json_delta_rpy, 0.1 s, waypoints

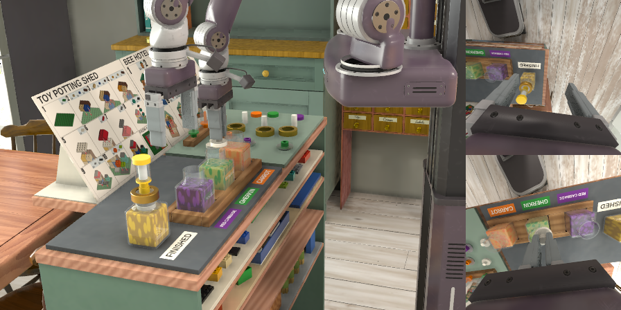R 397 66 1036, -1 -1 -100, 22 98 -1, 14. L 414 394 1154, 1 0 -100, 34 94 0, 94. Base. Camera 120 1490 1534, 16 -92 -36, -99 -15 -4

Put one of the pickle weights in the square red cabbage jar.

{"right": {"position": {"x": 17.9, "y": 32.2, "z": -1.7}, "rotation": {"roll": 0.6, "pitch": -0.2, "yaw": 0.2}, "grip": 0.10}, "left": {"position": {"x": -0.1, "y": -0.2, "z": 0.0}, "rotation": {"roll": -0.1, "pitch": 0.0, "yaw": 0.0}}, "base": {"forward": 0.3, "left": 0.3, "turn_left": 0.0}}
